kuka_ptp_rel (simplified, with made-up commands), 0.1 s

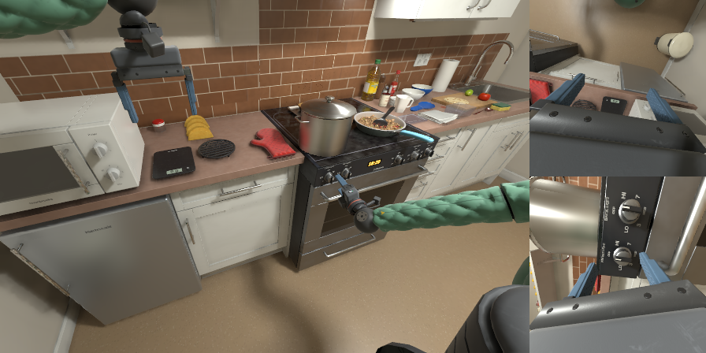R joints 80 83 -124 115 -50 -60 24, 686 -588 867, 98 -17 -1, -7 -36 -93, 74. L joints 112 31 -86 110 112 -98 81, 641 6 1281, 0 0 -100, 0 100 0, 110. Torso joints 682. Camera 141 -36 1454, 74 -28 -61, -36 -93 0

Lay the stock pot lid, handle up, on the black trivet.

R: PTP_REL {A1 0.03, A2 0.06, A3 0.66, A4 1.40, A5 3.82, A6 -2.65, A7 -1.70}
R: GRIP(78.1)
